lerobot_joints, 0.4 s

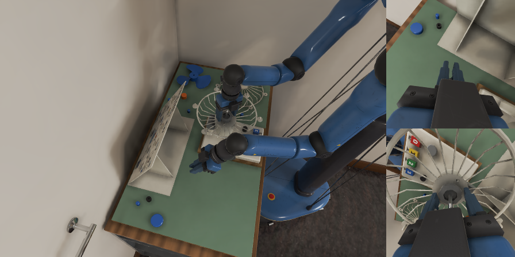R joints -42 32 82 0 -114 -86, 474 139 1014, 0 0 -100, 79 62 0, 62. L joints 20 0 105 0 -65 0, 551 384 947, 61 22 -76, 34 -94 0, 12. Torso joints 766. Base. Camera 453 770 1806, 14 -55 -82, -97 -26 0
{"right_j1.pos": -42.0, "right_j2.pos": 32.1, "right_j3.pos": 81.7, "right_j4.pos": 0.2, "right_j5.pos": -113.8, "right_j6.pos": -86.1, "right_grip.pos": 66, "left_j1.pos": 19.8, "left_j2.pos": 0.5, "left_j3.pos": 105.1, "left_j4.pos": 0.3, "left_j5.pos": -65.4, "left_j6.pos": -0.1, "left_grip.pos": 13, "t1.pos": 766.4, "forward.pos": 0.0, "left.pos": 0.0, "turn_left.pos": 0.0}

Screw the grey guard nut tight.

{"right_j1.pos": -42.0, "right_j2.pos": 32.2, "right_j3.pos": 81.6, "right_j4.pos": 0.2, "right_j5.pos": -113.9, "right_j6.pos": -91.6, "right_grip.pos": 17, "left_j1.pos": 19.8, "left_j2.pos": 0.5, "left_j3.pos": 105.1, "left_j4.pos": 0.3, "left_j5.pos": -65.3, "left_j6.pos": -0.2, "left_grip.pos": 13, "t1.pos": 766.4, "forward.pos": 0.0, "left.pos": 0.0, "turn_left.pos": 0.0}
